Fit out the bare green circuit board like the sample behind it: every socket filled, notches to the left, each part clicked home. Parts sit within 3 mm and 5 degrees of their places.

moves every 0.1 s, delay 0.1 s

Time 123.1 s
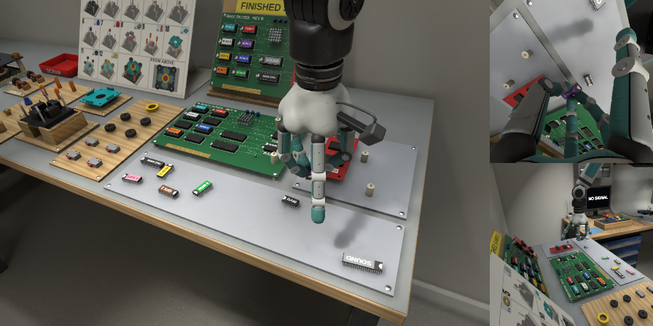C540 R516586353501600499414501551013t500485646i598468641m508512646r492512646l406470643e470443310

R462499546501537501500
R462500545501537501500i502499499l503501501
R462499545501537500500
R462499545501537500500
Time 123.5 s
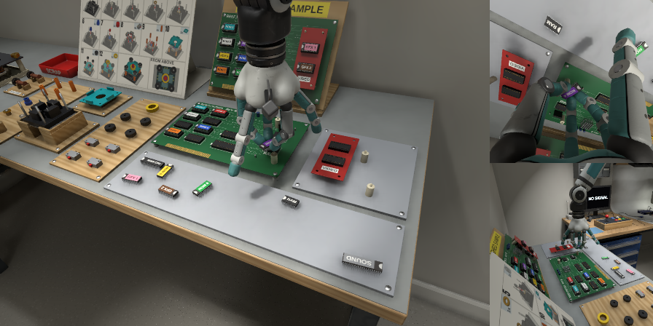C540 R502586371500600499448501585013t500485646i598468641m508512646r492512646l410471644e463445318

R462499545501537500500
R463499545500537501500
R464499544501536501500
R465499541501535500500
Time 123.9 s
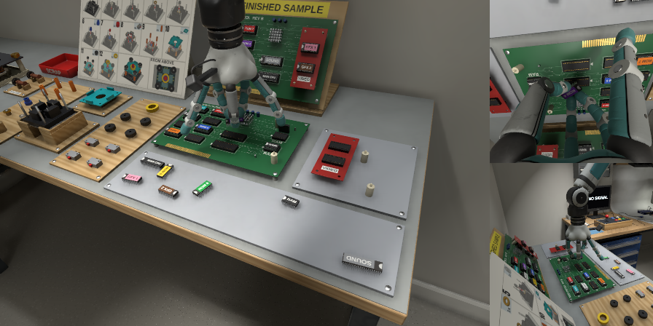C540 R485586394500600499507501600013t500485646i598468641m508512646r492512646l410471645e452451330

R469502536501531500500
R475507530501525500500
R483512520501517500500
R492516508500508500500
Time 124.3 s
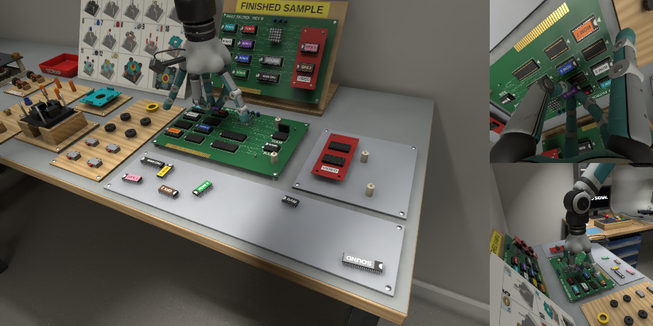C540 R474590408500600500543500590013t500485646i598468641m508512646r492512646l411471645e447459337

R498513501
R500506499501500501500
Rm498493496r502494497
hold
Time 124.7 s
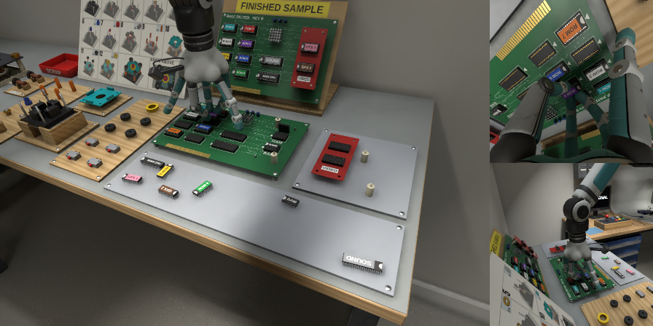C540 R473594409500600500545500589013t500485646i598468641m508511646r491512646l411471645e447462338

hold
hold
R501500498500502500500
R501502497500504500500
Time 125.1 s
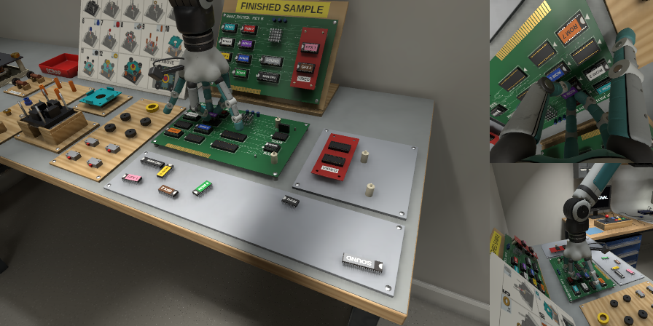C540 R473594409500600500546500589013t500485646i598468641m508511646r491512646l411471645e447462338

R501503498
R500502498m499494497r501494497
R500502499
hold
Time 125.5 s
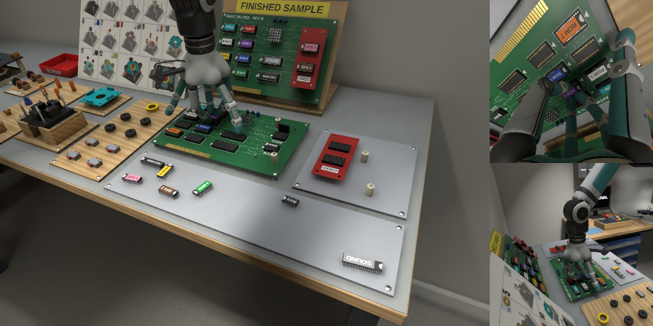C540 R474595409500600500548500588013t500485646i598468641m508511646r491512646l411471645e447463339

R500500498
hold
hold
R500499499
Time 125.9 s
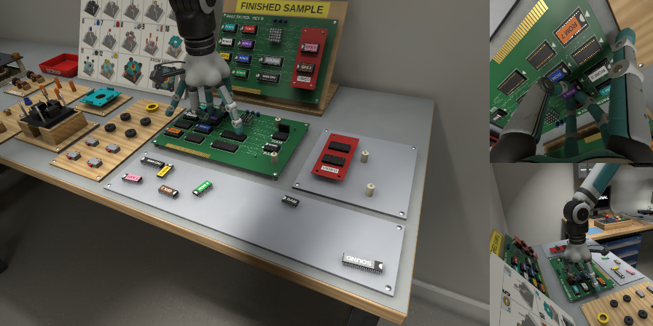C540 R474595409500600500548500588013t500485646i598468641m508511646r491511646l411471645e447463339

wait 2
Rt500506497m499495498r501496498
Rt500502499i501500500m500498499r500499499
Rt500499500m500501500r500501500
R500500498
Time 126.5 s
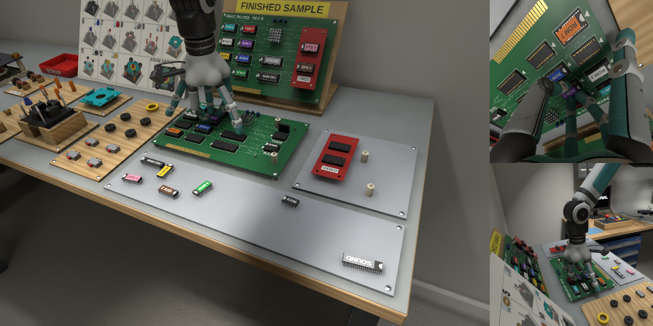C540 R474595409500600500548500588014t500484647i598468641m508511646r491512646l411471645e447463339

Rm501501500r499501500
Rt500499499i499500501m501501500
Ri500500501m502502500r498502500
hold
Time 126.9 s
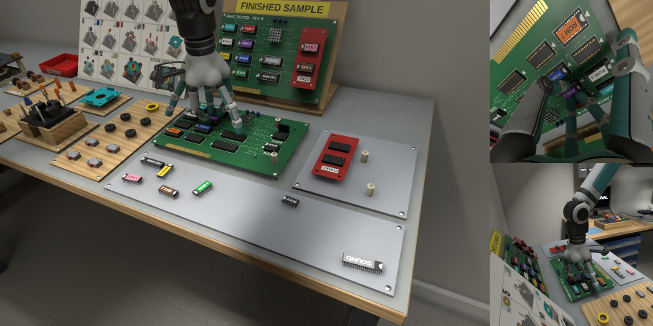C540 R474596409500600500548500588016t500482646i598468641m509512645r491513645l411471645e447463339

R500499499
R500497499r498501501
R500495499r498501501
R500492499t500500501i505498496r499501501l493498497
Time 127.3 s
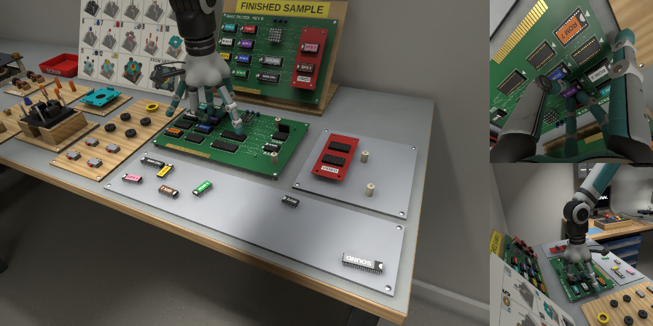C540 R474595409500600500548500588019t500482646i597469642m510514646r489514646l411471645e447463339

R500491499t500499501i506498496m501501501l485495492
Ri511497492l484495490
Ri509497493m501501501r500501500l489496492
Ri505498496l495498496
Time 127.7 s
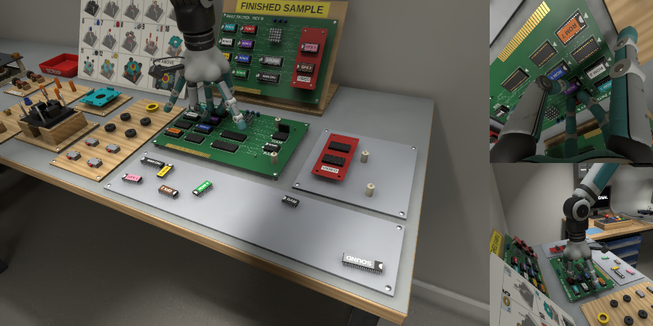C540 R474593409500600500548500588021t500481647i603467638m511514646r488515646l396466637e447461338

Ri508497493m500501500l495498496
hold
Rl496499497
Ri503499497l496499496
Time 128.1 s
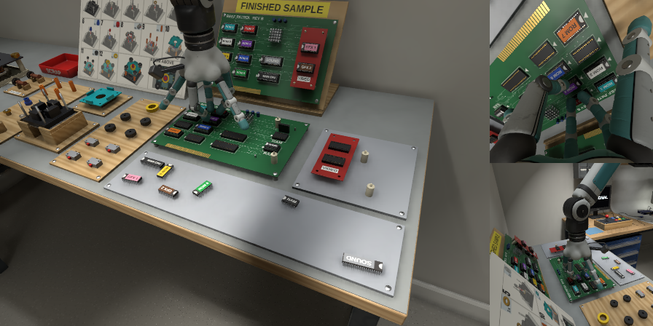C540 R474593409500600500548500588022t500481647i610464632m511515646r488515646l392465634e447461338

hold
R500498498t500502500m499499500r501499500l496499496
R498498496t500505500m497496500r503497500
R497499494
R496499492t500501500m500499500r501500500
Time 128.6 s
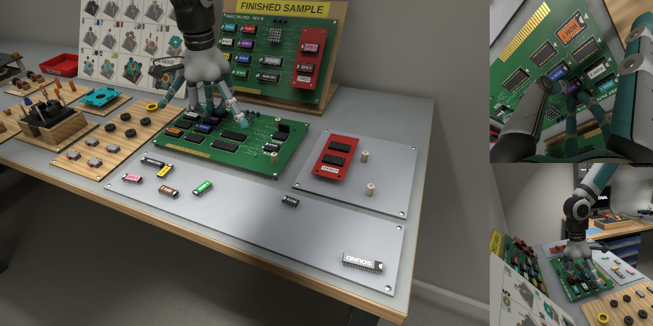C540 R473593408500600500548500588017t500484647i611464631m510514647r490514647l391465633e447460338

R497500492t500502499i500500499m499498499r501498499l498499498
R498500495t500501500i502499498m499499500r500499500l496499496
R499500497t500502499i502499498m499499499l497499497
R499501498i502500499m499499499r501499499l498499498
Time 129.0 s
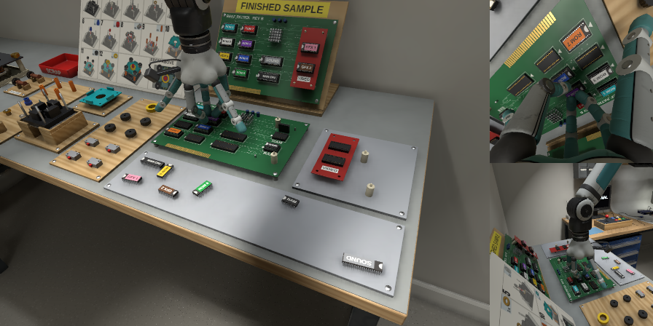C540 R472593406500600500548500588013t500486646i610464632m508512646r491512646l391465633e446459337

R500504498t500499500i503499497m500500501r501499500
R499506498t500499501i502500498m500500501
R499508496r501500501l496499496
R498511495
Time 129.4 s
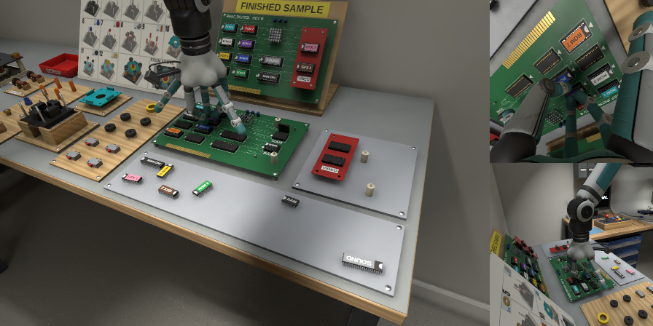C540 R472594406500600501548499588010t500486646i612464630m508509645r491510645l391465633e447460338

R498514493m501503502
R497515493m501504503r501502502l498499498
Rm501505503
Rm501506504r501503503
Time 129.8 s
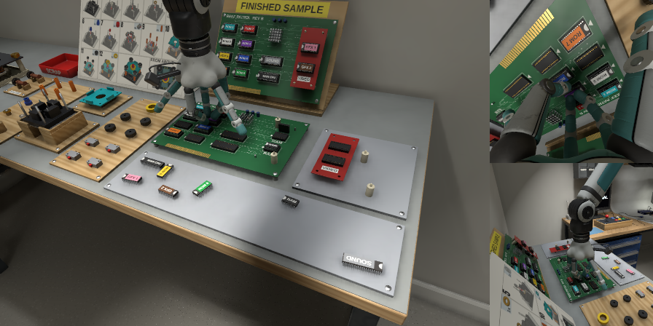C540 R472595406501600502548498588009t500486647i613464629m508508645r491509645l391465633e447460338

Rm501507504r501504503l496499496
Rr501505503
Rm501508504r501505504
Rm501509505r501506504
Rm502509505
R497513493t500498500m503511505r500508504
R497504493t500495500m505515504r497512504
R498493493498501501500t500492500m508519504r494515504
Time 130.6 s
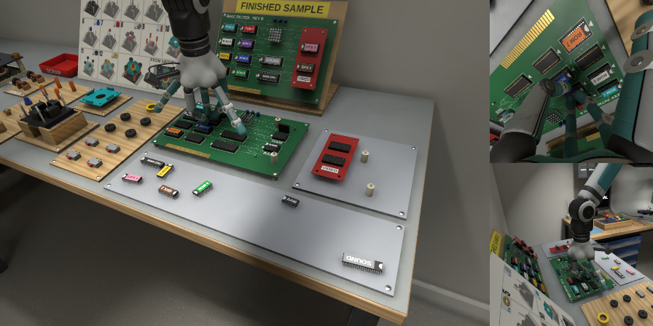C540 R472594406501600502548498588012t500485647i613464629m508510646r492511646l391465633e446459337

R503478490499505501500t500489500m511519502r491516502
R509465484500511500500t500493500m507508500r493508500
R518471469500523500500m501497498r497499498
R527487457500533501500m498493498r500495498
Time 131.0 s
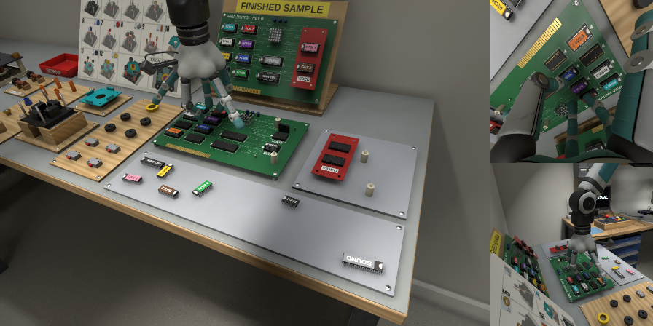C540 R474584401501600501559499581042t500475647i613464629m517528649r484526649l391465633e447449331

R531497452500537501500m498494498
R531499451499538500500
R531499451499539500500
R531499451500539500500
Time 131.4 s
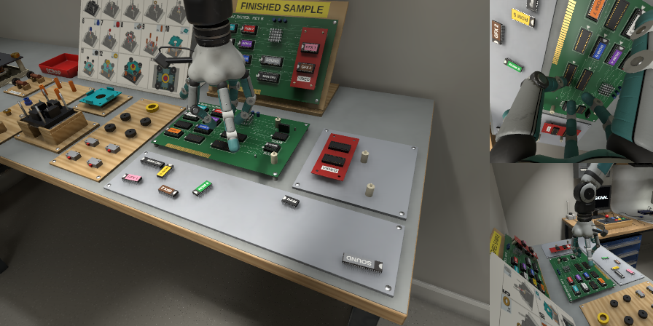C540 R487583380500600500593500537036t500475647i613464629m515521647r485521647l391465633e454442321

R531499451500538500500
R530499452499537500500
R528500455499535499500
R525500459500531499500
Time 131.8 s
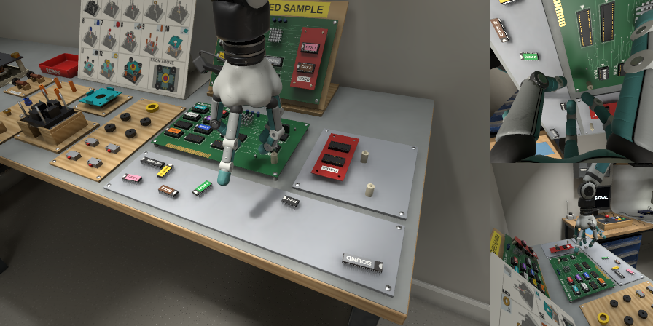C540 R499583359499600500598501480035t500475647i613464629m515521647r485521647l391465633e461438311

R521500465500524500500
R518501470499518500500
R514503477499510500500
R510503483500504500500
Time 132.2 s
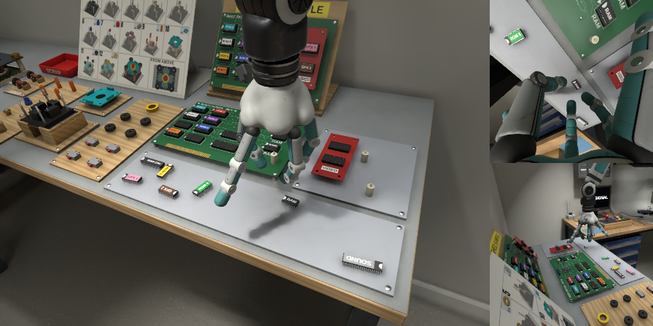C540 R508584344500600500586500449035t500475647i613464629m515521647r485521647l391465633e466437305

R505502491
hold
hold
hold
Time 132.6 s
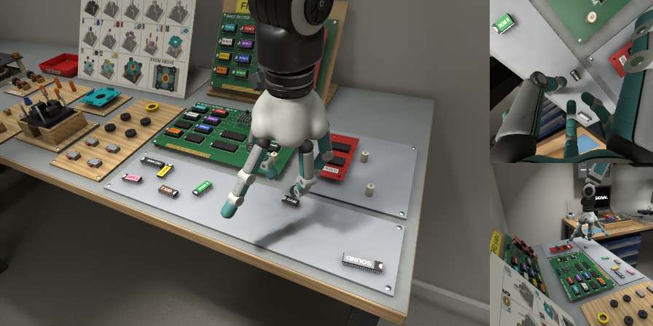C540 R510585341500600500585500447035t500475647i613464629m515521647r485521647l391465633e467437304

hold
R501507501
R503516503500499500500
R503524504
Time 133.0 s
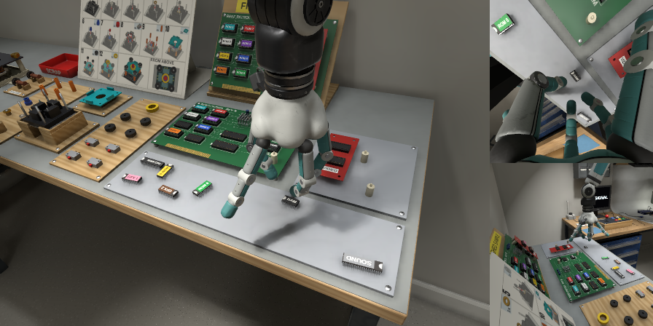C540 R510587342500600500585500447035t500475647i613464629m515521647r485521647l391465633e469440306

R503528504500499499500
R502524502
R500516500
R500507499
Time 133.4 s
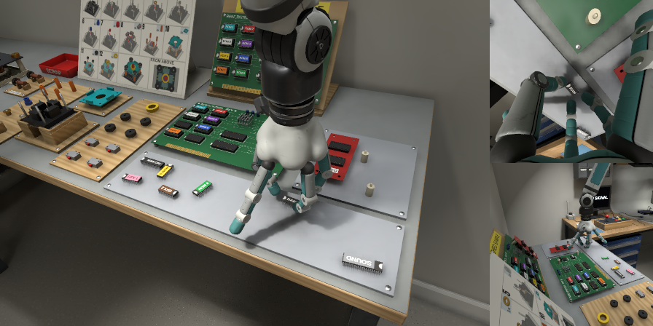C540 R512598344500600499586500448035t500475647i613464629m515521647r485521647l391465633e473447310

hold
R500500499m500499500
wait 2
Rt500503500m498498500r502497500
Rt500505500m497496500r503496500
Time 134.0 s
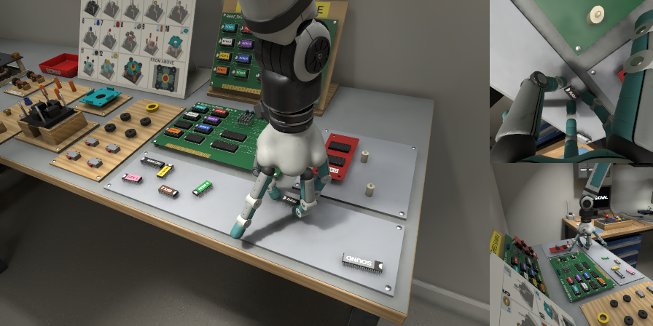C540 R511599344500600500586500448034t500475647i613464629m515520646r485520647l391465633e473447310

Rr503496500
Rt500505500m497496500r503496500
Rt500503500m497496500r503496500
Rt500502499m499498499r502498499
Rt500505497i497501503m497496497r503496497l498499498
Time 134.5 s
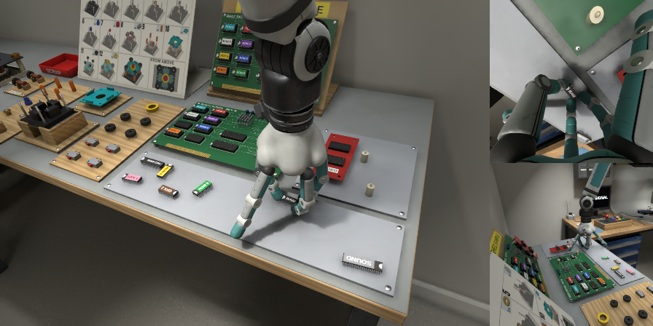C540 R512599344500600500586499448025t500479647i613464629m512517647r488516647l391465633e473447310

Rt500509495i494502505m495494496r505494496l502500501
R500494499r505494496l505501504
R500483498i494502505l505502504
R493473495t500507496i494502505l503501503
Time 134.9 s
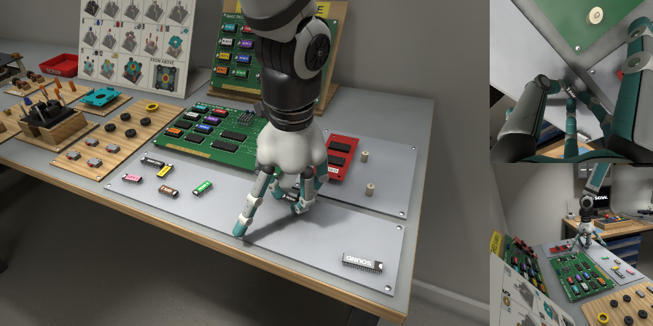C540 R512596344500600500586499448024t500481646i607466634m512516647r488516646l398467638e472445309

R481469488i494502505m495495496l502501501
R477475501500498500500i494502504
R483488532500496501500i493502504l503501502
R492498556500496501500i493502504m495495497l505502503
